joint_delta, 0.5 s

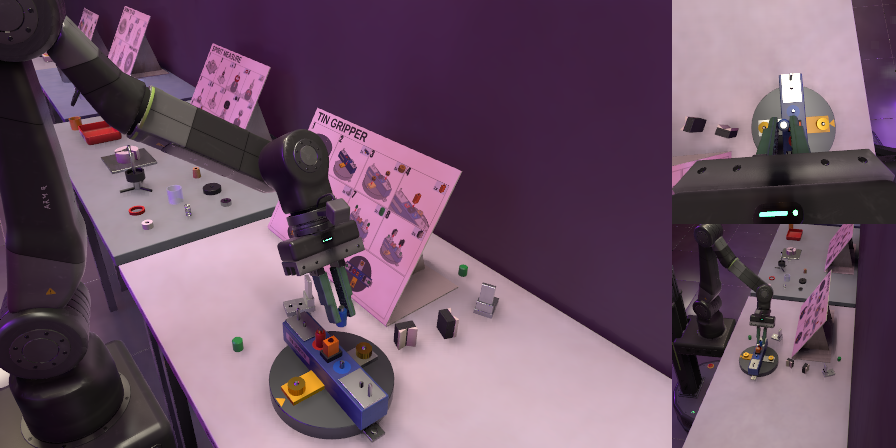R joints 16 17 106 -37 55 97, 400 -269 141, -3 -50 -86, -100 4 1, 15. Torso joints 385. Base. Camera 59 -695 613, 53 68 -51, 79 -61 0

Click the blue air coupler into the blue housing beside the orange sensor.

R553525542459418517485 B500500500
